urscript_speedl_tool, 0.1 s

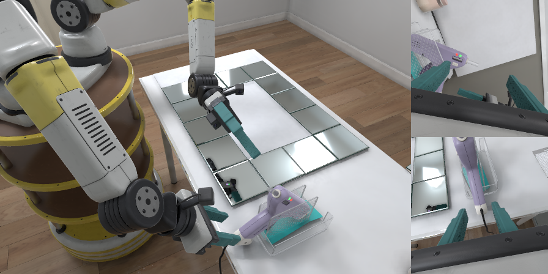R 30 565 286, 59 77 25, 40 -1 -92, 48. L 81 464 453, 40 -1 -92, -44 -88 -18, 110. Camera 676, -2 70 71, 100 3 0

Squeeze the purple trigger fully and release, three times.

speedl(in_tool([0.000, 0.000, -0.190, 0.00, 0.00, 0.00]), a=5) # right
rq_move(144) # right
speedl(in_tool([0.000, 0.000, 0.000, 0.00, 0.00, 0.00]), a=5) # left
rq_move(0) # left
